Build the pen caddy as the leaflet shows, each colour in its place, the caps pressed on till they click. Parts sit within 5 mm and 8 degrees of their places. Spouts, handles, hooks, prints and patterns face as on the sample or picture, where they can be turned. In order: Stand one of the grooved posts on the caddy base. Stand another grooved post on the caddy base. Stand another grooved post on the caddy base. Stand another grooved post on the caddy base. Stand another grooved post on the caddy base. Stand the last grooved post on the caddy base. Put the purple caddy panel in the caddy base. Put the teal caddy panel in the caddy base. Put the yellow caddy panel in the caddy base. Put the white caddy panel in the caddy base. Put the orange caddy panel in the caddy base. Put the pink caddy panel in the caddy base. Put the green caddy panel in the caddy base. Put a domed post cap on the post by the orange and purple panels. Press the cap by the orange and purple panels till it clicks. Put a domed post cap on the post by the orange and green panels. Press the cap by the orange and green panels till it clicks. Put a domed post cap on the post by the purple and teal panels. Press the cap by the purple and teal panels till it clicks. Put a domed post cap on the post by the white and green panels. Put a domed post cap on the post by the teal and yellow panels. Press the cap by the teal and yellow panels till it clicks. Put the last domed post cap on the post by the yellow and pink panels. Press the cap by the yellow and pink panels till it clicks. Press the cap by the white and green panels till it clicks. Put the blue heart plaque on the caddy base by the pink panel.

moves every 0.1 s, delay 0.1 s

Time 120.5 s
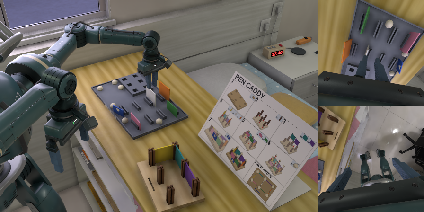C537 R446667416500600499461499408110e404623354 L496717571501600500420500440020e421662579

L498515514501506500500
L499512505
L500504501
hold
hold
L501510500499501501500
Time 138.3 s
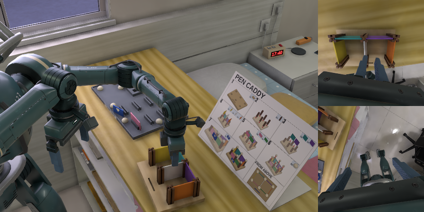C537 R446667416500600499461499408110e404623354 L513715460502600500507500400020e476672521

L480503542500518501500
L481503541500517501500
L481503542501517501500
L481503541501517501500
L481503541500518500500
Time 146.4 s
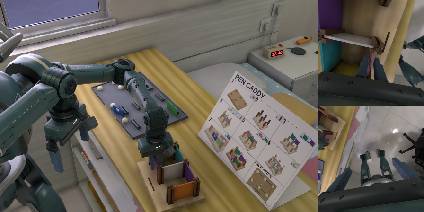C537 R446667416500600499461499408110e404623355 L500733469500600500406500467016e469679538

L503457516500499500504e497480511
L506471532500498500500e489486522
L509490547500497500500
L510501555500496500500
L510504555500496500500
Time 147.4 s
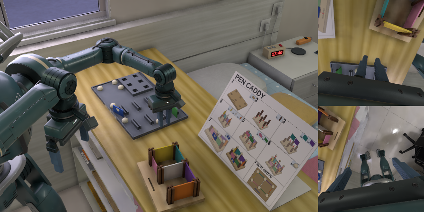C537 R446667416500600499461499408110e404623355 L508719512501600499409500458020e452670562

L510505554501497500500
L510505554501496500500
L510505554500496500500
L510505555500496500500
L509507551501497500500
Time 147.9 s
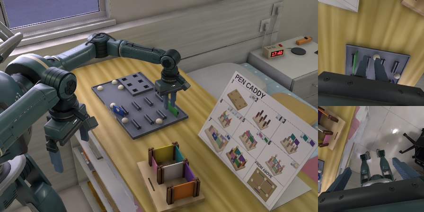C537 R446667416500600499461499408110e404623355 L514722542500600499413500452020e444668569

L506513535501498500500
L503518517
L502513506
L501504501
hold
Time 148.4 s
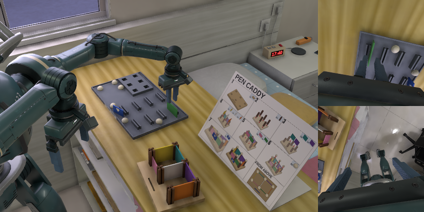C537 R446667416500600499461499408110e404623355 L518728558500600500414500449020e443669569

hold
L500510499
L501519499
L501522499
L500519499
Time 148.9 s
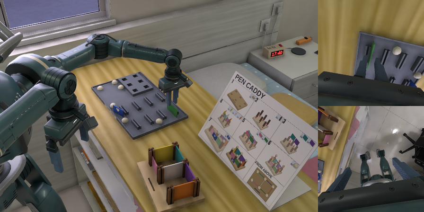C537 R446667416500600499461499408110e404623355 L518732558500600500414500449020e444670569

L500511499500500499500
L500503500
hold
L500500500500500500480
hold
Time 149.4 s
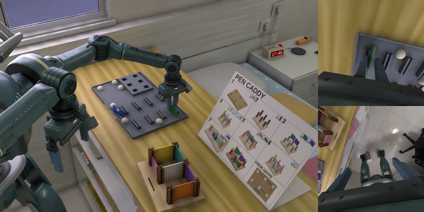C537 R446667416500600499461499408110e404623355 L518737558501600500414501449020e444671569

hold
hold
L500498500
L500490500
L500481499
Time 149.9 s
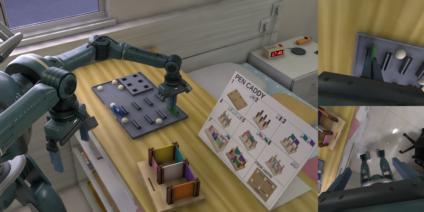C537 R446667416500600499461499408110e404623355 L518737558500600500414500449003e444671569

L500471491
L499466481500501500500
L498471467500502500500e504494499
L496480455500502501500e508496495
L496485449500502501500
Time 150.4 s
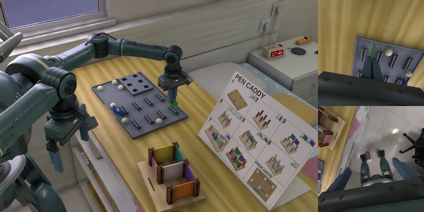C537 R446667416500600499461499408110e404623355 L517723549501600500413501450003e444668569

L496487447500503500500
L496486447499503500500
L496486447499503500500
L496487448500503500500
L496486447500503500500e523499479
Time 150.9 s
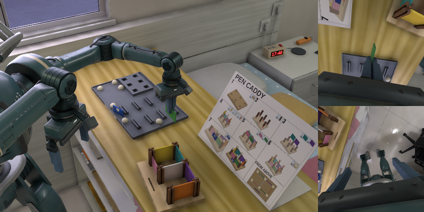C537 R446667416500600499461499408110e404622355 L514715521501600500411501454003e452669563

L497486448e523497477
L496486448500502500500
L496487448500503501500
L496486447499503500500
L496486447499503500500
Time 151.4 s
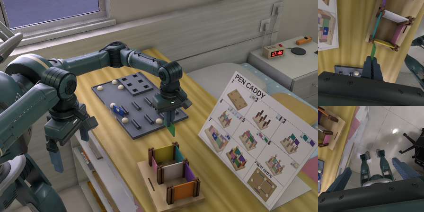C537 R446667416500600499461499408110e404623355 L511707493500600501409501459003e464668549

L496486448500503500500
L497486448500502500500
L497488448500502500500e517487461
L496491448500503500500e512483461
L496498451499503500500e510489462
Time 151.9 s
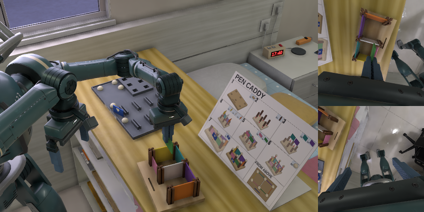C537 R446667416500600499461499408110e404622355 L509700464500600501407500463003e475665528

L497518465499502500500
L499535481
L500535494
L500524499
L499511500
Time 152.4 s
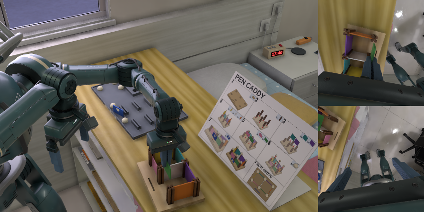C537 R446667416500600499461499408110e404623355 L507710448500600500406500466003e477667516

L499504500
hold
hold
L501504501
L501508502500501500500
L500509501
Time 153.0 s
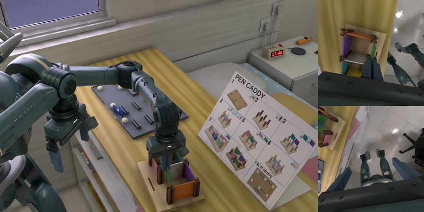C537 R446667416500600499461499408110e404623355 L507714448500600500406500466003e477669516

L500507500499500500500
L500506500
L500507501
L500513500
L500520500
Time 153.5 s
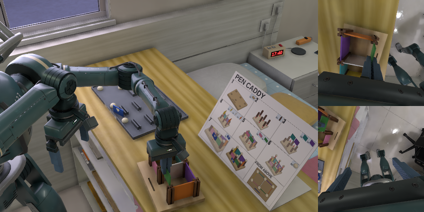C537 R446667416500600499461499408110e404623355 L507718448500600499406500466003e477671517

L500525500
L500526500
L500526500
L500523500e499506500
L500516500
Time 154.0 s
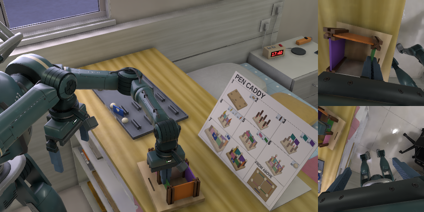C537 R446667416500600499461499408110e404623355 L507731448500600499406500466003e476677517

L500509500
L500505500
hold
hold
L500502500
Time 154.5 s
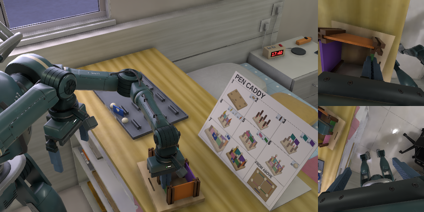C537 R446667416500600499461499408110e404623355 L507735448500600500406500466003e476678517

L500501500500500500513
hold
hold
L500499500
L500497500
L500485500
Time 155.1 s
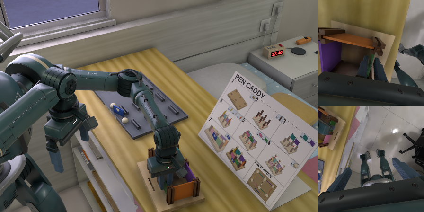C537 R446667416500600499461499408110e404623355 L507735448500600500406500466016e476678517

L500471500
L500457500
L500450503
L499457518
L498471533500500500520
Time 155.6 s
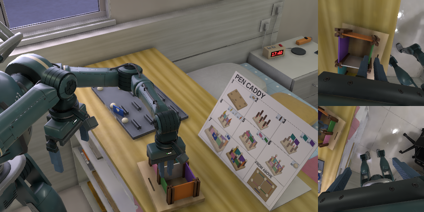C537 R446667416500600499461499408110e404623355 L507718449501600499406500467016e477671517

L497490545e489494539
L497506552500499500500e484498545
L497513554
L497513554
L497513554
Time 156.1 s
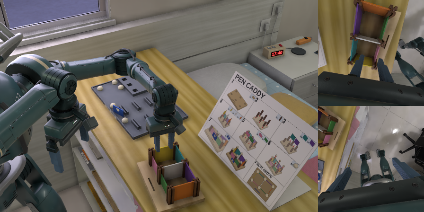C537 R446667416500600499461499408110e404623355 L506713473501600499406501466036e470669539

L497513554501499501500
L496513554
L496513553
L497513554
L497513554
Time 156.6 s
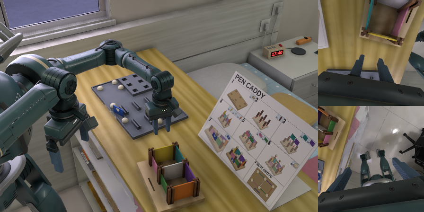C537 R446667416500600499461499408110e404623355 L505720502500600499406500465036e456670559

L497513554500499500500
L496513554
L496513553501499500500
L497514549
L498518534
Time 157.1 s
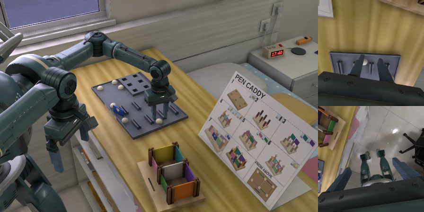C537 R446667416500600499461499408110e404623355 L504728532500600500407500464036e440667571

L499520517
L500514506
hold
hold
hold
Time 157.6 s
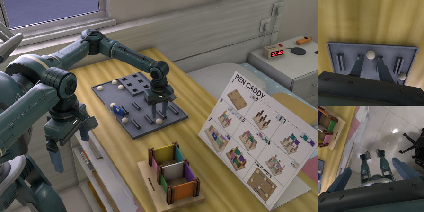C537 R446667416500600499461499408110e404623355 L503735542500600500407500463036e437667573

L501494499500493500500
L501490500500487500500
L500498500500489500500
L500508500500494500500
L500508500
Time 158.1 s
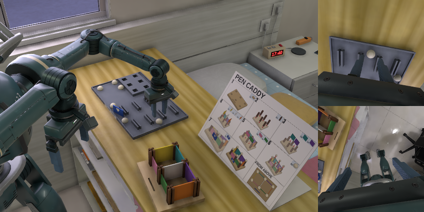C537 R446667416500600499461499408110e404623355 L504734542500600500413500451036e437667573

hold
hold
hold
L500500500500492500496
L500500500500485500500
L500500500500483500500
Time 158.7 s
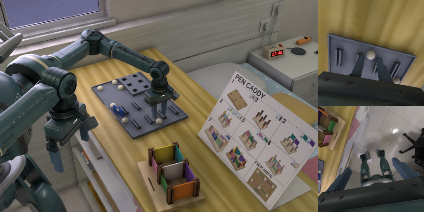C537 R446667416500600499461499408110e404623355 L504735542500600500418500443032e437667573

L500500500500483500500
L500500500500482500500
L500500500500482500500
L500500500500483500500
L500500500500483500500
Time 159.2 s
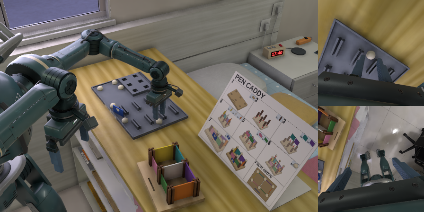C537 R446667416500600499461499408110e404623355 L504735542500600500441500419032e437667573

L500500500500483500500
L500500500500483500500
L500500500500483500500
L500500500500483500500
L500500500500482500500
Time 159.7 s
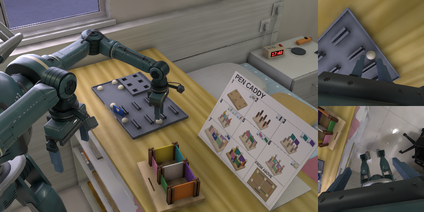C537 R446667416500600499461499408110e404623355 L504735542500600500470500405032e437667573

L500500500500482500500
L500500500500483500500
L500500500500483500500
L500500500500483500500
L500500500500483500500
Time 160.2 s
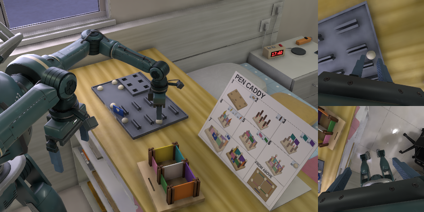C537 R446667416500600499461499408110e404623355 L504735542500600500503500400032e437667573

L500500499500483500500
L500500499500483499500
L500500500501483499500
L500499501500482500500
L500500500500483500500
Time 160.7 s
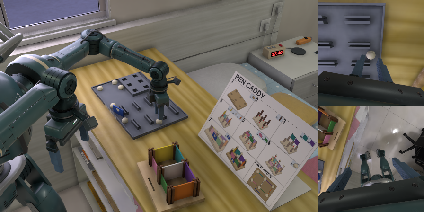C537 R446667416500600499461499408110e404623355 L504735542501600501535500406032e437667573

L500500500500484500500
L500500500500490500500
hold
hold
L499509500
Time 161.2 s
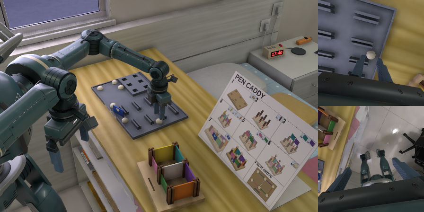C537 R446667416500600499461499408110e404623355 L504735542500600500552500415032e437667573

L499518501
L500520501499501500500
L500517500
L500510500
L500503500
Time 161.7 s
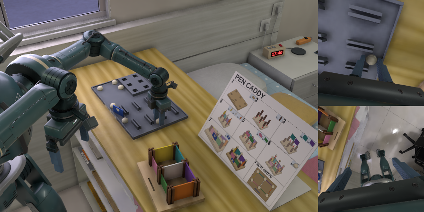C537 R446667416500600499461499408110e404623355 L503743542500600500551500414032e438668573

hold
L500500500500500500468
hold
hold
hold
L500497500
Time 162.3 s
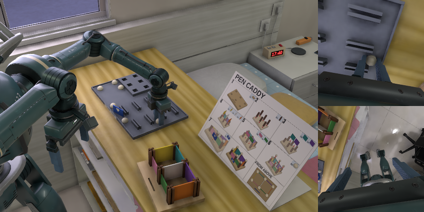C537 R446667416500600499461499408110e404623355 L503744542500600500551499414025e438668573

L500487500
L500474499
L502463493
L506459484
L510467470500502500500
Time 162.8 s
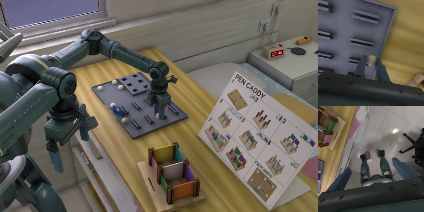C537 R446667416500600499461499408110e404623355 L504733541501600500551499414025e437667573

L514480458500504500500
L516488452500504500500
L516490451500503500500
L516491452500503500500
L516491452500504500500e532505470
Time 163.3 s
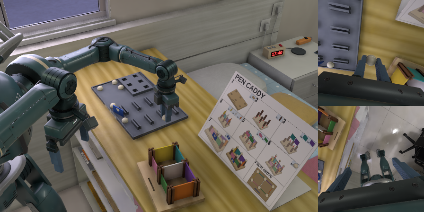C537 R446667416500600499461499408110e404623355 L510722519500600500547500411025e450671564

L516492451500504500500e530503468
L516491451500503499500e530500465
L516492452500503499500
L516491451500504500500
L516491451500504500500
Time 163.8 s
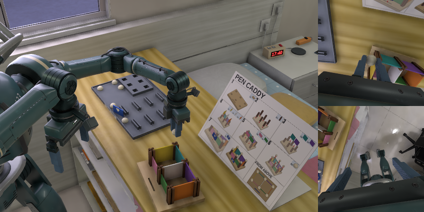C537 R446668416500600499461499408110e404623355 L519717492501600500541500409025e466673545

L516491452500504499500
L516491452500504499500
L516491451500503500500
L516491451500503500500
L515494453500504499500
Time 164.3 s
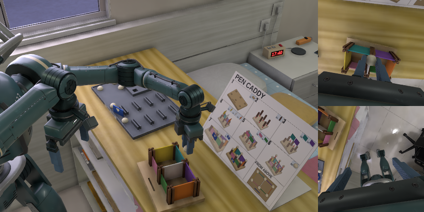C537 R446667416500600499461499408110e404623355 L527712465500600500534500406025e477671519

L514504458499503499500
L512516466499502500500
L507520480500502500500
L503518492
L501511499
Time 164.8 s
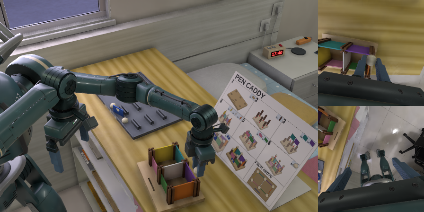C537 R446667416500600499461499408110e404623355 L533715445500600500529500404025e478670495

hold
hold
hold
L497502500499500501500
L496504499499500503500
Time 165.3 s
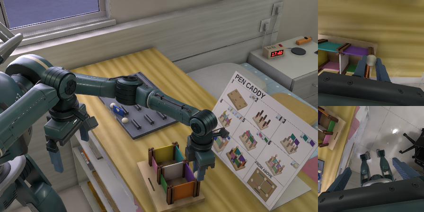C537 R446667416500600499461499408110e404623355 L533718445500600500529500404025e478671495

L497504499
L499503499
L500503500
L500504501
L500505500
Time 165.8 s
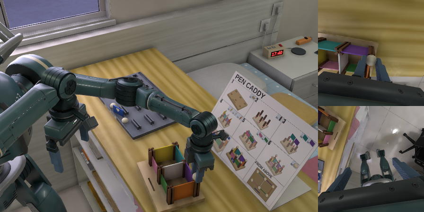C537 R446667416500600499461499408110e404623355 L532720445498600499529500404025e477672495

L500505500
L500505500
L500505500499500500500
hold
hold
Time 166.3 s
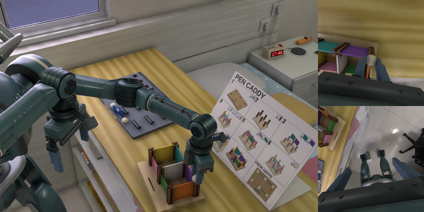C537 R446667416500600499461499408110e404623355 L532722445498600498529499404025e477674495

hold
L500502500500500500510
L500502500500500500509
hold
L500500500
L500494500
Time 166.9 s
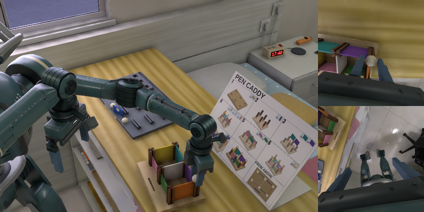C537 R446667416500600499461499408110e404623355 L532723445498600498529499404034e477674496

L500484500501500498500e501488504
L500482500501500497500e501488506
L499490500
L500498500
hold
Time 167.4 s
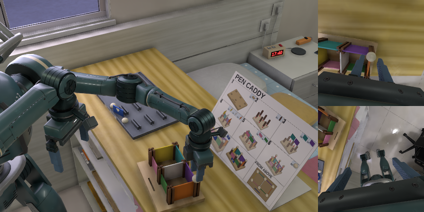C537 R446667416500600499461499408110e404623355 L532717445501600499529499404034e478671497

L500500500500500500466
hold
hold
hold
hold
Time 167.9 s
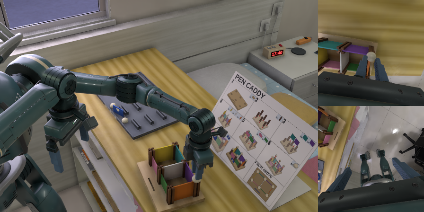C537 R446667416500600499461499408110e404623355 L532717445501600499529499404016e478670497

hold
hold
hold
L500502500
L500505500
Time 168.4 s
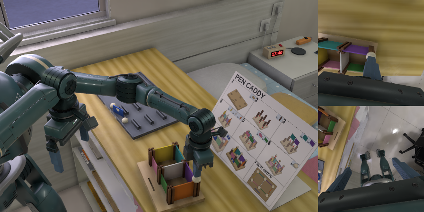C537 R446667416500600499461499408110e404623355 L532717445501600499529499404000e478671497

L500507500
L500508500
L499512500
L499516501
L500517501
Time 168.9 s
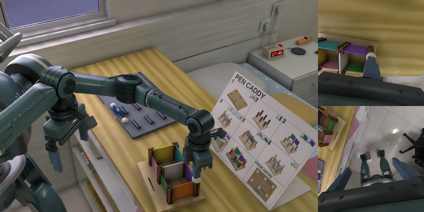C537 R445667416500600499461499408110e404623355 L531719444501600499529498404000e478671497

hold
hold
L500508501
L500498502
L498487504501499501500
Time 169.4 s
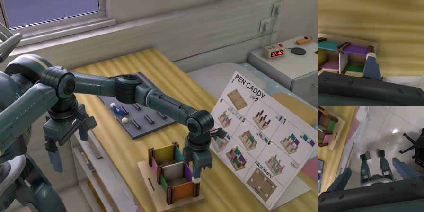C537 R446667416500600499461499408110e404623355 L531719444501600499529499404000e478672497

L494477510500499500531
L484483524500497500500
L475496537500495500500
L472505543500494501500
L471506543500494501500e488506555
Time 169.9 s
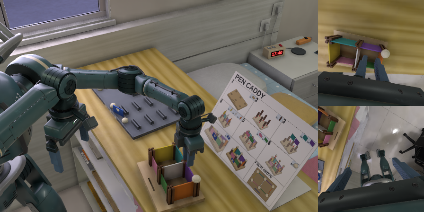C537 R446667416500600499461499408110e404623355 L524713457501600499534499406025e478672512

L470507543500494501500
L469508543500494501500
L470508543500494501500
L471508543500494501500
L470507544500494500500
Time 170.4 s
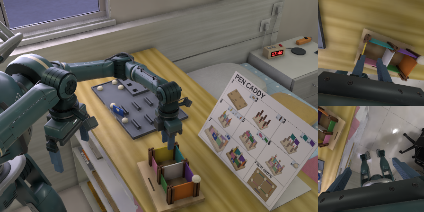C537 R446667416500600499461499408110e404623355 L508717480501600499545499411031e469675540

L470507544500494500500
L470508543500494501500
L471508543500494501500
L471507543501494501500
L470507543501494501500
